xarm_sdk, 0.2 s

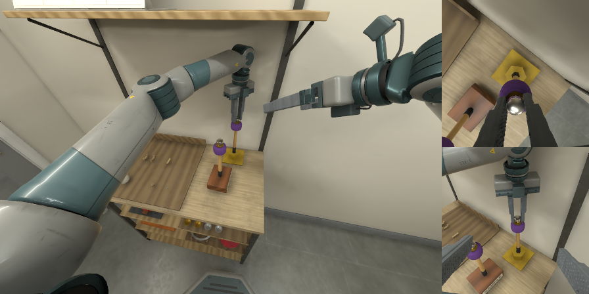R 538 -139 1302, 67 45 -59, 47 -87 -14, 128. L 753 -3 1119, 0 0 -100, 65 -76 0, 25. Base. Camera 139 7 1506, 72 8 -69, 11 -99 0
right.set_servo_cartesian([538.1, -139.5, 1301.7, -166.2, -52.5, 17.1])
right.set_gripper_position(850)
left.set_servo_cartesian([753.1, -2.8, 1118.5, -179.9, -0.2, 40.6])
left.set_gripper_position(168)
base.move(0.0, 0.0, 0.0)

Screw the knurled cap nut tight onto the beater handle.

right.set_servo_cartesian([537.9, -139.3, 1301.8, -166.4, -52.6, 17.2])
left.set_servo_cartesian([752.6, -2.4, 1119.4, -179.8, -0.1, 40.0])
left.set_gripper_position(0)
base.move(0.0, -0.1, 0.0)
